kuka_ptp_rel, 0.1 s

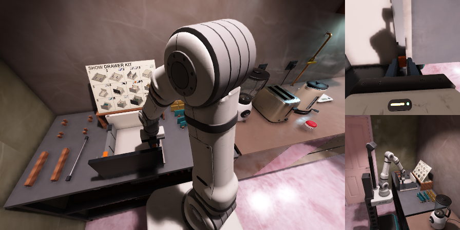R joints -26 11 136 0 32 25, 373 152 145, 1 0 -100, 1 -100 0, 29. Torso joints 565. Base. Camera 2 133 738, 68 -15 -71, -21 -98 0

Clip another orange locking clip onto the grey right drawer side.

PTP_REL {A1 0.00, A2 -0.23, A3 0.02, A4 0.00, A5 0.19, A6 0.00}
